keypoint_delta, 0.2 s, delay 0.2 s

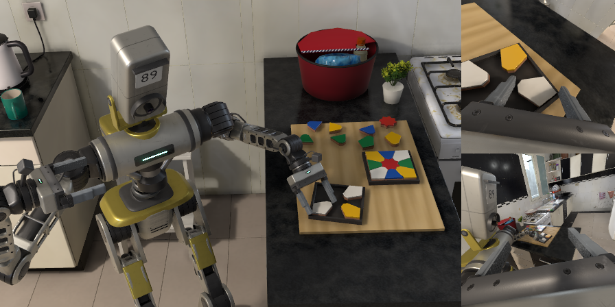R -366 817 1014, 86 9 51, 51 -3 -86, 110. L 194 1268 1369, 40 64 -66, -85 0 -52, 83. Base. Camera 2131, -4 61 79, 100 7 0

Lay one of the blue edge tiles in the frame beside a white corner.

R500500500 L511465525523503504510502523 B500500500
